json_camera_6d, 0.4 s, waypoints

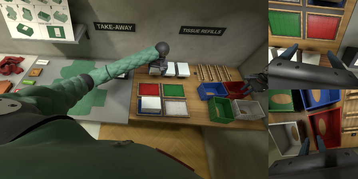R 755 10 818, 0 53 85, -4 -85 53, 26. L 163 -123 880, 0 54 84, -98 -16 11, 100. Base. Camera 824, -1 -53 -85
{"right": {"position": [0.755, 0.010, 0.818], "rotation": [-0.999, 0.038, -0.019, -0.042, -0.849, 0.527], "gripper": 0.026}, "left": {"position": [0.163, -0.123, 0.880], "rotation": [-0.197, 0.827, -0.526, -0.980, -0.164, 0.109], "gripper": 0.100}, "base": [0.000, 0.000, 0.000]}

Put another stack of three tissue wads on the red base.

{"right": {"position": [0.754, 0.010, 0.818], "rotation": [-0.999, 0.039, -0.016, -0.042, -0.850, 0.525], "gripper": 0.026}, "left": {"position": [0.169, -0.142, 0.892], "rotation": [-0.074, 0.844, -0.532, -0.997, -0.062, 0.040], "gripper": 0.100}, "base": [0.000, 0.000, 0.001]}
